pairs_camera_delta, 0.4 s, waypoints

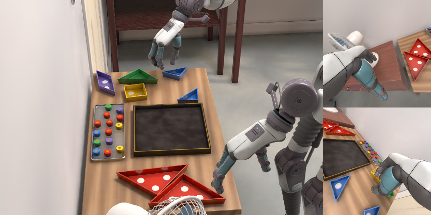R 18 -174 1880, -2 83 56, -82 30 -48, 35, tips 22 29 153, 30 84 155, 6 84 155. L 203 171 1230, 1 79 61, 91 -26 31, 119, tips 21 13 152, 30 -130 154, 6 -130 154. Base. Camera 1132, -1 -79 -61

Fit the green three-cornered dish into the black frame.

R: position x=-47 y=-4 z=+61 rotation rx=-4.0 ry=-8.4 rz=+1.2 grip=-18 thumb thumb_x=+0 thumb_y=+9 thumb_z=-1 index index_x=+0 index_y=-9 index_z=-1 middle middle_x=+0 middle_y=-7 middle_z=-1 | L: position x=+0 y=+0 z=+0 rotation rx=-0.1 ry=+0.0 rz=+0.0 thumb thumb_x=+0 thumb_y=+0 thumb_z=+0 | base forward=+0 left=+0 turn_left=+0.0
